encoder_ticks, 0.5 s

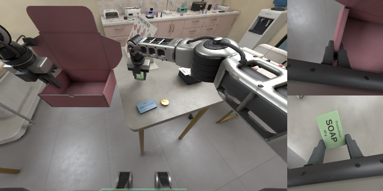R joints 89 -7 -104 41 -91 74 -119, 593 22 60, 20 -4 -98, -20 -98 0, 46. L joints 125 76 -121 113 -88 80 -145, 419 361 158, 20 0 -98, 0 -100 0, 9. Torso joints 414. Base. Head 0 49. Camera 118 0 434, 66 0 -75, 0 -100 0
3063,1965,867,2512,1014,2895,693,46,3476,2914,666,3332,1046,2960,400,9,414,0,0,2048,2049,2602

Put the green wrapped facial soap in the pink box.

3185,2231,878,2884,1041,2911,734,43,3476,2915,667,3332,1047,2959,399,0,414,0,0,2048,2049,2602
